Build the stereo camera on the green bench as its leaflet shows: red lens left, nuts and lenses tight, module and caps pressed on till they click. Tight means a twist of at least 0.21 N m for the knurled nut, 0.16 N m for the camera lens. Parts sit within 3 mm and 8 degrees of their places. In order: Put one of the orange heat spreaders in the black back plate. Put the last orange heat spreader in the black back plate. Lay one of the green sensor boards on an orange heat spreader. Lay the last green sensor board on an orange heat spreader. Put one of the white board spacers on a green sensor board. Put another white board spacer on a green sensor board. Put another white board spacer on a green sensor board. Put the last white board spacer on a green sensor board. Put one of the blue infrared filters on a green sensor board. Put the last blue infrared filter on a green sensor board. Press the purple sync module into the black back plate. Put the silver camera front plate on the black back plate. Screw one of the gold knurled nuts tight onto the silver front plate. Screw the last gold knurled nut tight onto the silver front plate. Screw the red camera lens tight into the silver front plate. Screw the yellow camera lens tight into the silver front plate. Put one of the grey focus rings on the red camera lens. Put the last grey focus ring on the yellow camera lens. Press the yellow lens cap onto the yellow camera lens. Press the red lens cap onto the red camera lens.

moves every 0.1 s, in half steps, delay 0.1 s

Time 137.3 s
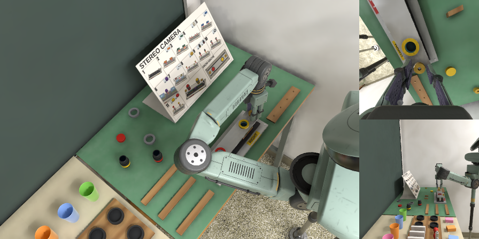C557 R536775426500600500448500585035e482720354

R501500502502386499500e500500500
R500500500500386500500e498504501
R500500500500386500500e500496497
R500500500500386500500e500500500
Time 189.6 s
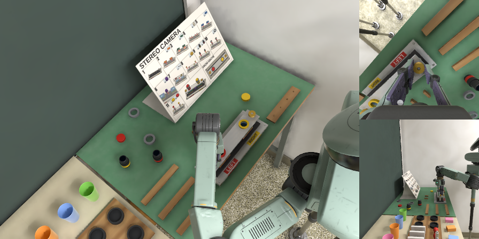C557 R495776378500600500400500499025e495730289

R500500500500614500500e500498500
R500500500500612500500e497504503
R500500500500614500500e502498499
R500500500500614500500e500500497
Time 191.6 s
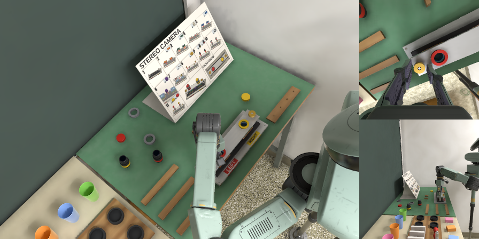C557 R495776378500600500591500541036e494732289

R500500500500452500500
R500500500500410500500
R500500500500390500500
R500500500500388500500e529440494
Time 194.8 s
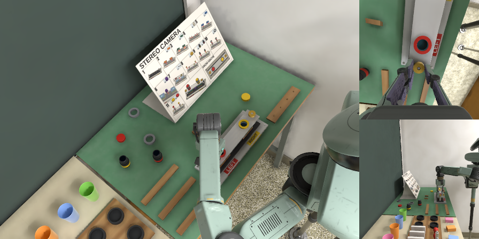C557 R495776378500600500586500449026e501718287

hold
R500500500500508500500
R499500498500548500500
R499500498500592500500
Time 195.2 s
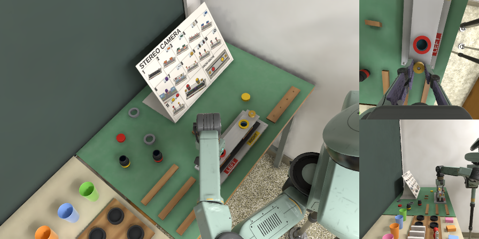C557 R495776378500600500581500442025e501718287

R500500500500612500500e470562505
R500500500500616500500
R500500500500616500500e485532505
R500500500500616500500e502498499
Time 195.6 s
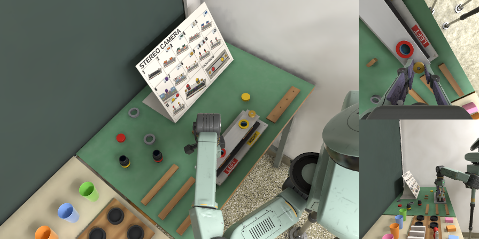C557 R495776378500600500511500401025e495730288

R500500500500616500500e500500500
R500500500499616498500e500498500
R500500500499618498500e497504503
R500500500500618500500e500500500
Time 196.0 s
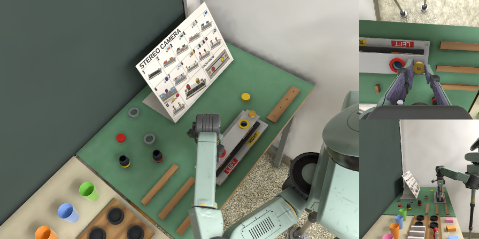C557 R495776378500600500431500428025e495730289

R500500500500618500500e500498500
R500500500500618500500e498502501
R499500498500616500500e503496497
R499500498500618500500e502498499
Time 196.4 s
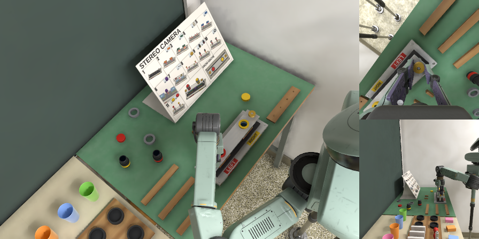C557 R495776378500600500400500508025e494730289

R499500498500618500500e498504501
R499500498500618500500e500500500
R499500498498616501500e497504500
R499500498498614501500e500496500
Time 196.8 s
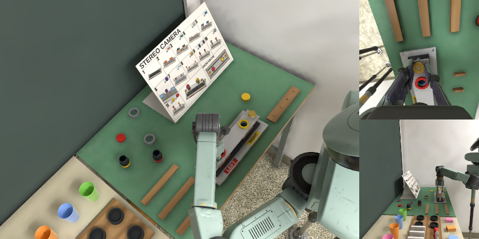C557 R495776378501600500444500583025e494730289

R499500498500616500500e504490499
R499500498500614500500e502498499
R499500498500618500500e502498499
R499500498501614502500e499508498
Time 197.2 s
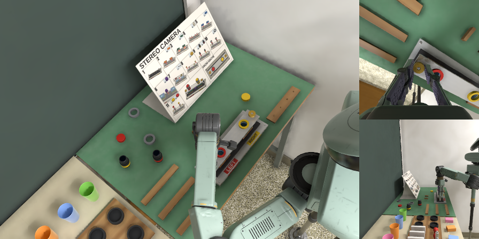C557 R496776378501600500527500596026e495730289

R497500500501588502500e496512501
R497500500500562503500e503492500
R498500501500536503500e506484500
R500500500500518500500
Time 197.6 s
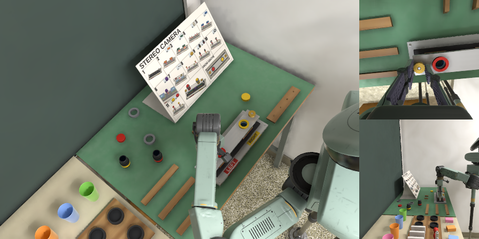C557 R495776378500600500575500566026e495730288

hold
hold
R500500497500520500500
R500500497500538500500
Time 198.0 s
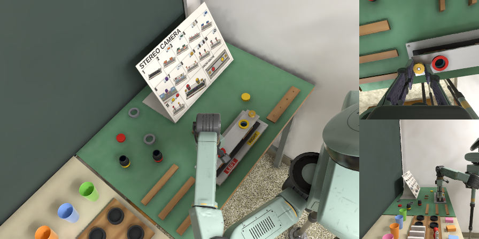C557 R495776378500600500579500562025e495729288

R499500498498536501500
R499500498498524501500
R499500498500514500500
R499500498500508500500
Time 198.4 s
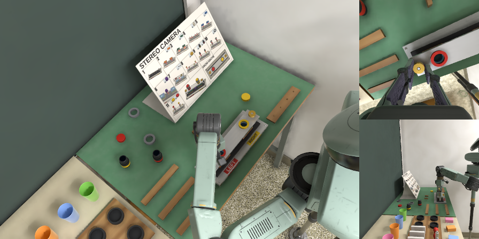C557 R496776378500600500591500543025e493733289

hold
hold
R499500498500500500514
R499500498500500500512
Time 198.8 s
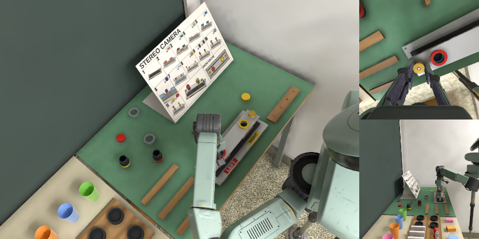C557 R496776378500600500591500541026e493734289

hold
hold
hold
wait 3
R500488500
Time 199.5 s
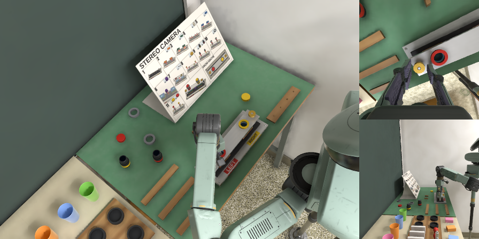C557 R495776378500600500591500541038e493734289

R498476501500496500500
R491466502500476500500e508466503
R481462506500454500521e512452505
R464466510500436500500e512450508
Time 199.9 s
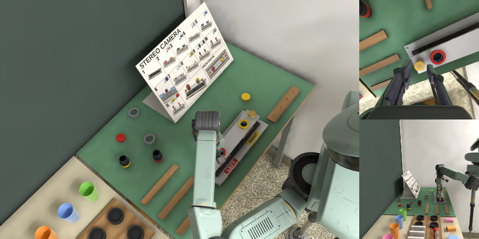C557 R495772378500600500588500548038e494730289

R448474516500424500500e509452516
R441486517500422500500e506458519
R439492518500422500500e504460523
R439494518500422500500e495478525
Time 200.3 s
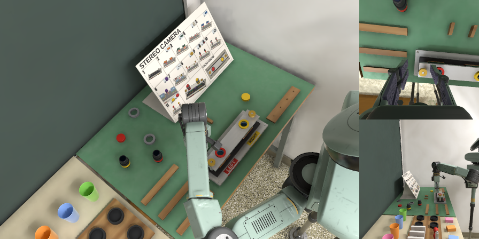C557 R483766381500600500544500590059e496717294

R438496519501420502500e484500527
R436500518500420503500e484498527
R436502518500420503500e488490529
R438502519501420502500e481506530
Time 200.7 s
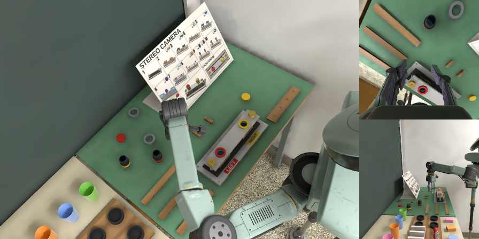C557 R470765385501600500493500600059e494717299

R438504519501420502500e480508533
R436508518500420500500
R439510518500422500500e483504533
R442516518500422503500e478520529
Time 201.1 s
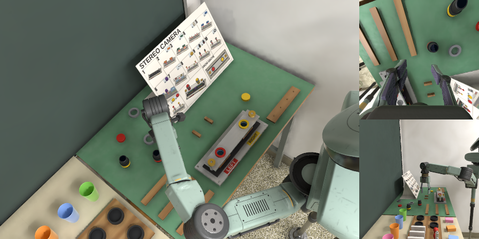C557 R457766389501600500437501578059e490717306

R446524517500424503500
R462528511500436503500
R474528506500448503500
R489524502501470502500
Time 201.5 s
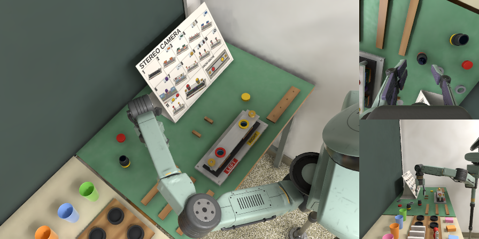C557 R445771392500600500405501532059e486719312

R496520501500486500500
R500510500500496500500
R501504502
hold
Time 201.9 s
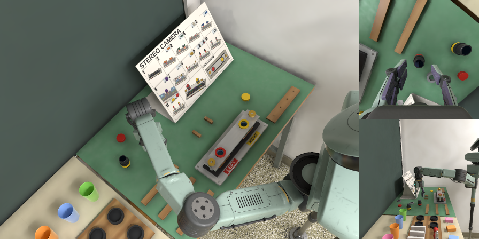C557 R444775393500600500402500518059e485720313

hold
hold
R500510500
R500522503
R500540503
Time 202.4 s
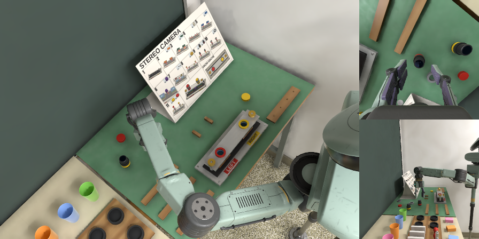C557 R444776393500600500402500518059e485721313

R501552502
R500550500
R500540500
R500528500
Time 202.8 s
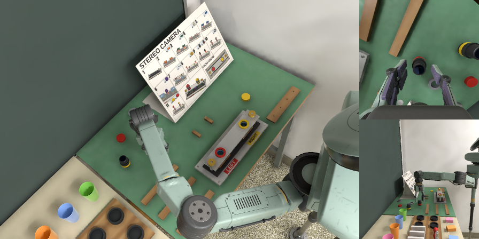C557 R444787393500600500402500518059e484726312

R500516500
hold
hold
R500500500500500500468
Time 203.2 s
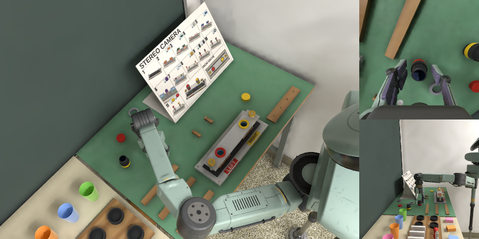C557 R444790393500600500402500518059e483727312

hold
hold
hold
hold
